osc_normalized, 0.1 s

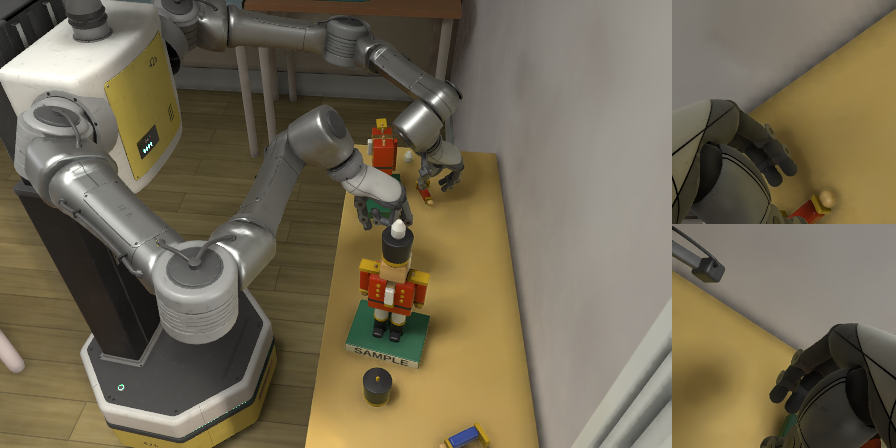R 606 -91 173, 0 0 -100, 100 1 0, 29, tips 15 28 134, 26 74 135, 7 73 135, -11 43 71. L 695 182 59, -24 20 -95, -87 -48 11, 36, tips 14 -25 134, 26 -77 136, 7 -77 136, -11 -44 71. Base. Camera 689 -835 899, -16 70 -70, 98 21 -1

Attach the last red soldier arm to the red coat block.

[0.000, 0.000, 0.000, 0.000, 0.000, 0.000, 0.43, 0.000, 0.000, 0.000, 0.000, 0.000, 0.000, 0.000, 0.000, 0.000, 0.000, 0.000, 0.000, -0.001, 0.004, -0.015, 0.000, 0.000, 0.000, 0.31, 0.000, 0.000, 0.000, 0.000, 0.000, 0.000, 0.000, 0.007, 0.000, 0.000, 0.000, 0.000, 0.000, 0.000, 0.000]
